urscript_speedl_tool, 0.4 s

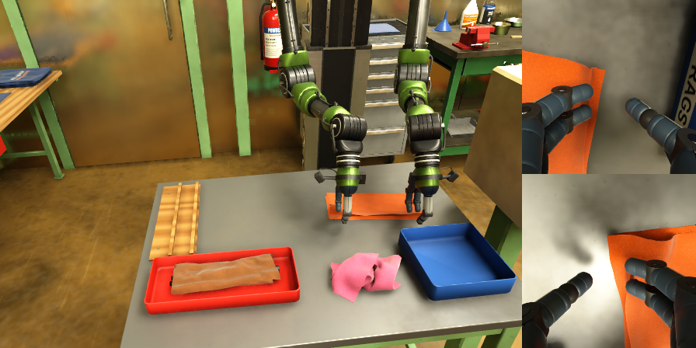R 203 676 840, 0 100 2, 7 -2 100, 31, tips 0 -25 145, 12 24 146, -12 23 146. L 401 677 829, 0 100 2, 3 2 -100, 31, tips 0 25 146, 12 -24 147, -12 -24 147. Base. Camera 1560, -2 54 84, 100 4 0

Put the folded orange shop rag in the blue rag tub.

speedl(in_tool([0.000, 0.015, -0.103, 0.03, 0.00, 0.00]), a=5) # right
rq_move(174) # right
set_thumb([0.000, -0.012, 0.000]) # right
set_index([0.000, 0.013, 0.000]) # right
set_middle([0.000, 0.013, 0.000]) # right
speedl(in_tool([0.000, -0.015, -0.105, -0.02, 0.00, 0.00]), a=5) # left
rq_move(175) # left
set_thumb([0.000, 0.012, 0.000]) # left
set_index([0.000, -0.012, 0.000]) # left
set_middle([0.000, -0.012, 0.000]) # left
set_base([0.000, 0.000, 0.000])
